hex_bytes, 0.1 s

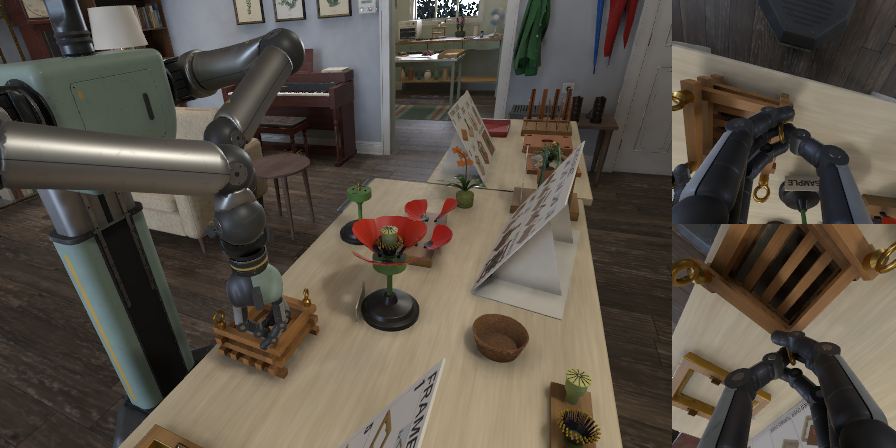R -164 499 524, 1 100 0, 95 -1 31, 0, tips 0 1 142, 23 -4 143, 0 14 147, -23 -7 143. L -210 499 696, 0 100 0, 28 0 96, 0, tips 0 5 143, 23 2 144, 0 -9 147, -23 0 144. Base. Camera 607, -3 48 88, 100 7 0

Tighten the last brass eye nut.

80B8028017FE80FAB9FFF8008008008008008008008008008008008007F07FD8008027FFAB2FFF80080080080080080080080F7FB8008117F9800800800
